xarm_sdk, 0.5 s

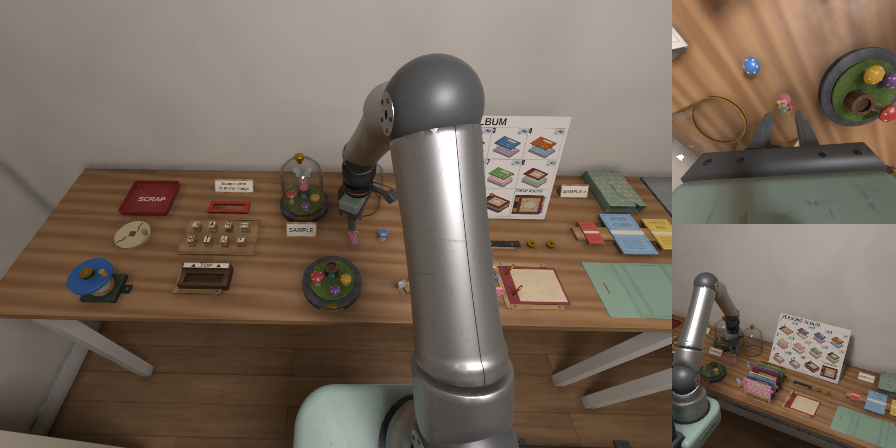R 547 98 102, 0 0 -100, -90 44 0, 32. Base. Head 0 52. Camera 8 150 767, 62 0 -78, 0 -100 0
arm.set_servo_cartesian([547.3, 98.2, 101.5, -179.9, 0.0, -116.3])
arm.set_gripper_position(246)
base.move(0.0, 0.0, 0.0)
head.move(0.0, 51.6)

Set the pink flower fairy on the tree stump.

arm.set_servo_cartesian([547.3, 99.1, 87.9, -179.8, 0.1, -113.2])
base.move(0.0, 0.1, 0.0)
head.move(-0.1, 51.6)
